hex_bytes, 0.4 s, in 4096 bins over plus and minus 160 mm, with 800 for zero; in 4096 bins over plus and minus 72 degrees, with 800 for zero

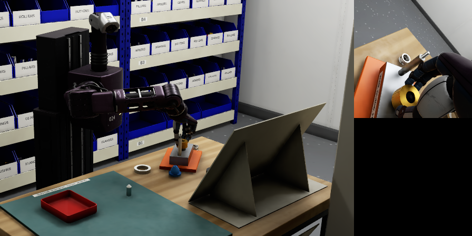R 44 682 1837, 1 100 0, 55 0 84, 29, tips 14 18 104, 21 59 105, 5 60 105, -9 35 47, -18 35 43. Base. Camera 759, 1 31 95, 100 -4 0

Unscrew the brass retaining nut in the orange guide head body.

7EE80980B8047FEAA585881679680A803845803801849804800800800800800800800800800
